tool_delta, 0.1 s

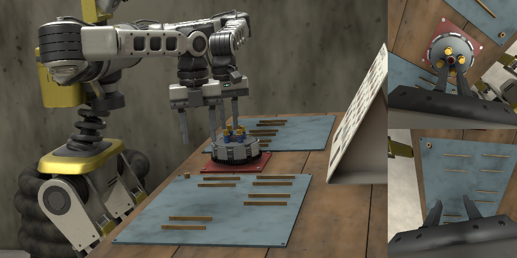R -21 334 1392, 0 100 0, 100 0 1, 50. L 57 369 1665, 0 100 0, -100 0 -5, 21. Base. Camera 471, -2 22 98, 99 10 0

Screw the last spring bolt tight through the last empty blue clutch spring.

R500500500 L500500500500500491506 B500500500
